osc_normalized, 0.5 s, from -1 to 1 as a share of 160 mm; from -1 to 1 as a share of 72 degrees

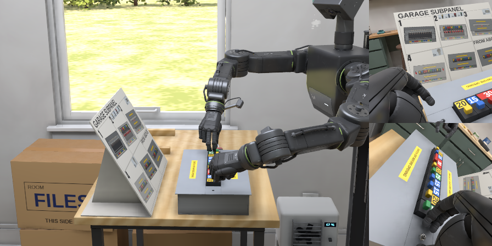R 541 138 79, 0 0 -100, 46 89 0, 24, tips 12 21 104, 20 57 105, 5 57 105, -8 34 55, -18 33 50. L 589 467 117, 1 -60 -80, -96 21 -17, 15, tips 12 -20 104, 13 -58 105, 5 -37 62, -8 -34 56, -18 -33 50. Base. Camera 861 1698 619, -14 -95 -27, -99 15 -1

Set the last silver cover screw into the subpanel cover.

[-0.002, 0.002, 0.095, 0.000, 0.000, 0.000, 0.41, 0.000, 0.000, 0.000, 0.000, 0.000, 0.000, 0.000, -0.011, -0.001, 0.000, 0.000, 0.000, 0.000, 0.000, 0.000, 0.000, 0.000, 0.000, 0.000, 0.000, 0.000, 0.64, 0.000, 0.000, 0.000, 0.000, 0.000, 0.000, 0.000, 0.000, 0.000, 0.000, 0.000, 0.000, 0.000, 0.000, 0.000, 0.000, 0.000, 0.000]
